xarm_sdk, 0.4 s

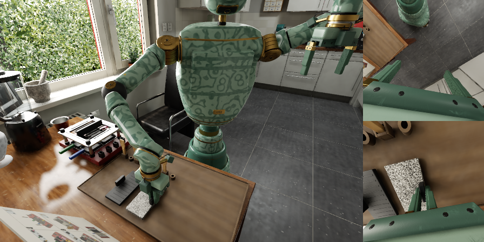R 488 -325 32, 0 0 -100, 58 81 0, 12. L 404 232 454, 0 0 -100, 0 100 0, 110. Base. Camera 925 -272 595, -87 9 -49, 11 99 0
right.set_servo_cartesian([488.1, -325.4, 32.3, 180.0, 0.3, 144.2])
right.set_gripper_position(90)
left.set_servo_cartesian([404.4, 232.4, 453.7, -179.8, 0.1, -180.0])
left.set_gripper_position(850)
base.move(0.0, 0.0, 0.0)

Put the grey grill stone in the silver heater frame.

right.set_servo_cartesian([486.8, -326.7, 45.3, 179.9, 0.3, 144.2])
right.set_gripper_position(0)
left.set_servo_cartesian([404.2, 232.3, 453.8, -179.8, 0.1, -180.0])
